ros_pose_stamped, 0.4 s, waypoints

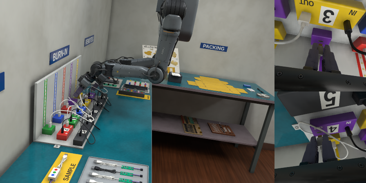R 449 -34 67, 52 0 -85, 0 100 0, 15. L 519 130 66, 51 0 -86, 0 100 0, 15. Base. Camera 153 1614 605, 0 -95 -30, -99 -5 14
right_pose: {position: {x: 0.4486, y: -0.0344, z: 0.0671}, orientation: {x: 0.001, y: 0.963, z: -0.002, w: 0.270}}
right_gripper: {position: 0.0148}
left_pose: {position: {x: 0.5188, y: 0.1304, z: 0.0664}, orientation: {x: 0.002, y: 0.964, z: 0.000, w: 0.267}}
left_gripper: {position: 0.0147}
base: {forward: 0.0000, left: 0.0000, turn_left: 0.000}

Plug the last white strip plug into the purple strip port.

right_pose: {position: {x: 0.4485, y: -0.0356, z: 0.0650}, orientation: {x: 0.000, y: 0.963, z: -0.003, w: 0.269}}
right_gripper: {position: 0.0000}
left_pose: {position: {x: 0.5189, y: 0.1303, z: 0.0635}, orientation: {x: 0.001, y: 0.964, z: -0.001, w: 0.267}}
left_gripper: {position: 0.0000}
base: {forward: 0.0000, left: -0.0002, turn_left: 0.000}
